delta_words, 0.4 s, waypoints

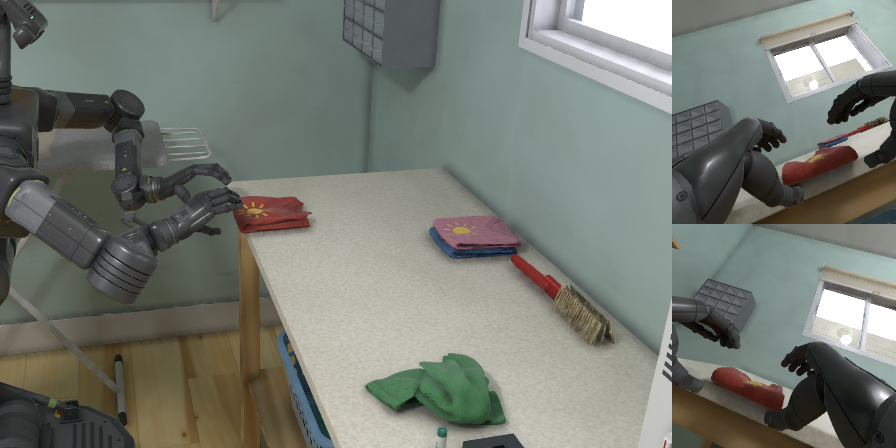R -227 731 1695, 65 42 63, 44 -89 13, 70, tips 15 4 124, 21 89 126, 4 89 125, -13 89 122, -28 91 108. L -259 731 1808, 89 42 -18, -44 89 -13, 70, tips 15 -4 124, 21 -89 125, 4 -89 125, -13 -90 122, -27 -89 109. Base. Camera 1638, 1 40 92, 100 -3 0

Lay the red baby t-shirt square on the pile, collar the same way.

R right 21 down 18 away 6 tipaway 2 tipright 8 open 1t500500500i500500500m500500500r500500500l500500500 L right 21 down 17 away 6 tipaway 2 tipright 8t500500500i500500500m500500500r500500500l500498499 B500500500
